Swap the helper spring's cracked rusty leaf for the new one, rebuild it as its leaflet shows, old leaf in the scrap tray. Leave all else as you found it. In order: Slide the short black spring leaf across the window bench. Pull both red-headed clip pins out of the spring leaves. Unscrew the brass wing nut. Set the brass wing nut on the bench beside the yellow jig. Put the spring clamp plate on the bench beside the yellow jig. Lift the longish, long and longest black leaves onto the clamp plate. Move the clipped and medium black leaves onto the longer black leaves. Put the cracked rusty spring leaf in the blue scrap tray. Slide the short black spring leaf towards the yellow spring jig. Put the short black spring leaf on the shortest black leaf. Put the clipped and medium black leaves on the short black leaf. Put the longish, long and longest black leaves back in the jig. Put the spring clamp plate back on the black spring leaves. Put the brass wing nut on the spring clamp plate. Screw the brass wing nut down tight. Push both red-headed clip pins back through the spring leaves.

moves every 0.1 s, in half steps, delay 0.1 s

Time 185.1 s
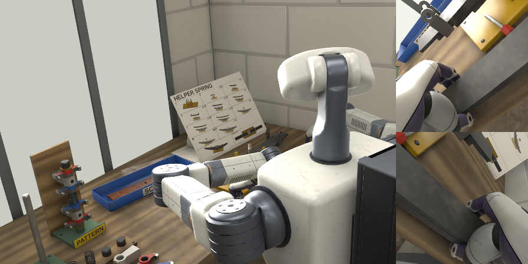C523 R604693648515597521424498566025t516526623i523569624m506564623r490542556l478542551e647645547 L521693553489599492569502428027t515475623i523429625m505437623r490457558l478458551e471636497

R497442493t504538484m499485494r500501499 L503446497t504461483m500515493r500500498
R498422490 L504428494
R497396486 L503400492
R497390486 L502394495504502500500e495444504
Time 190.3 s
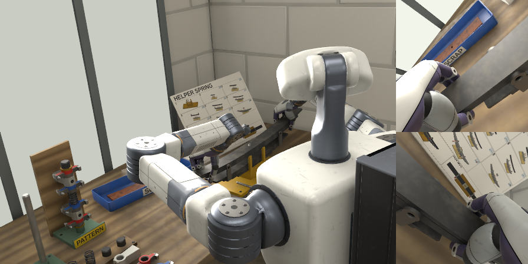C523 R576673663515597520425498566025t516527623i523570625m506564624r490543556l478542551e616637562 L492672569488599492569502427026t516474623i523428625m506437623r490457556l478458551e459615491

R495478487 L504480494e500498500
R495474487 L503476492e500496500
R495474487 L503478492e503496503
R495478487 L503482492e503496503
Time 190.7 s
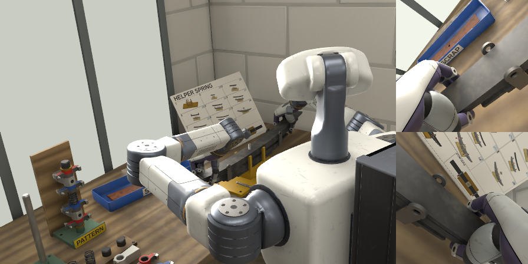C523 R576675663515597520425498566025t516527623i523570625m506564624r490543556l478542551e616638561 L492674569488599492569502427026t516474623i523428625m506437623r490457556l478458551e459616491

R495480487 L504482494e503498503
R495478487 L504478494e500496500
R495472487 L503474492e500494500
Le500492500
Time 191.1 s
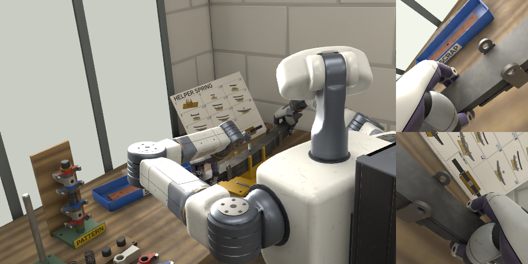C523 R576677663515597521425497566024t516527623i523570625m506564624r490543556l478542551e616639561 L492676569488599492569502427026t516474623i523428625m506437623r490457556l478458551e459617491

L504472494504500500500e503488501
Le503488501
Le499490498
Le500494500
